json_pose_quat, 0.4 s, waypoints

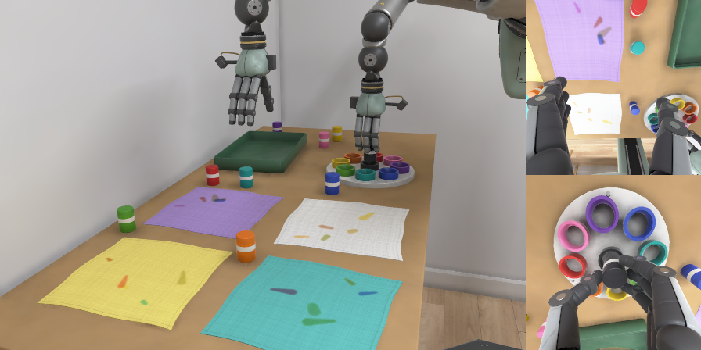R 431 -72 87, -1 0 -100, -1 100 0, 31, tips 0 -23 145, 23 17 146, 0 25 147, -23 17 145. L 638 211 222, 0 0 -100, 0 -100 0, 126, tips 0 76 145, 23 -74 147, 0 -74 147, -23 -74 147. Base. Camera 134 1188 443, 43 -84 -33, -90 -44 -4
{"right": {"position": [0.431, -0.072, 0.087], "rotation": [0.003, 0.004, -1.000, 0.000], "gripper": 0.031, "thumb": [0.000, -0.023, 0.145], "index": [0.023, 0.017, 0.146], "middle": [0.000, 0.025, 0.147], "ring": [-0.023, 0.017, 0.145]}, "left": {"position": [0.638, 0.211, 0.222], "rotation": [0.000, -1.000, 0.000, 0.001], "gripper": 0.126, "thumb": [0.000, 0.076, 0.145], "index": [0.023, -0.074, 0.147], "middle": [0.000, -0.074, 0.147], "ring": [-0.023, -0.074, 0.147]}, "base": [0.000, 0.000, 0.000]}

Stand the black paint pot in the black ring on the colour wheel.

{"right": {"position": [0.431, -0.074, 0.087], "rotation": [0.003, 0.004, -1.000, -0.001], "gripper": 0.017, "thumb": [0.000, -0.020, 0.144], "index": [0.023, 0.019, 0.146], "middle": [0.000, 0.017, 0.145], "ring": [-0.023, 0.018, 0.145]}}
